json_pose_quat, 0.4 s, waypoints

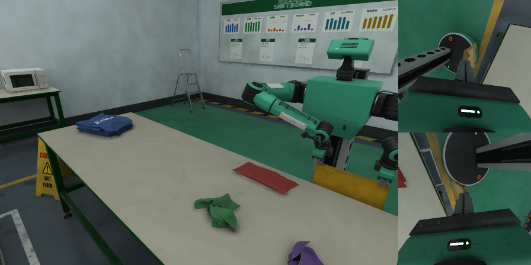R 342 44 892, -38 0 -92, -92 1 38, 2. L 343 300 892, -38 0 -92, 92 0 -38, 2. Base. Camera 1498 297 1459, -67 -64 -37, -69 72 0
{"right": {"position": [0.342, 0.044, 0.892], "rotation": [0.138, 0.691, -0.696, -0.138], "gripper": 0.002}, "left": {"position": [0.343, 0.300, 0.892], "rotation": [0.138, -0.694, -0.694, 0.137], "gripper": 0.002}, "base": [0.000, 0.000, 0.000]}

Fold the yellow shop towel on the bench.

{"right": {"position": [0.399, 0.043, 0.863], "rotation": [0.181, 0.681, -0.687, -0.180], "gripper": 0.001}, "left": {"position": [0.400, 0.299, 0.863], "rotation": [0.180, -0.684, -0.684, 0.182]}}
